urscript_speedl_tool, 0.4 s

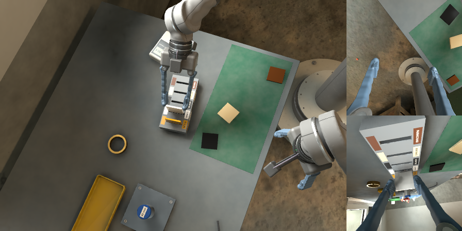R -114 884 302, -17 71 -68, 97 1 -24, 48. L 194 807 112, 0 100 0, -32 0 95, 124. Camera 962, -13 95 28, 99 14 0

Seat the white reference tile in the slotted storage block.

speedl(in_tool([0.009, 0.004, 0.009, -0.02, 0.02, 0.02]), a=5) # right
rq_move(169) # right
speedl(in_tool([0.000, 0.000, 0.000, 0.00, 0.00, 0.00]), a=5) # left
rq_move(0) # left
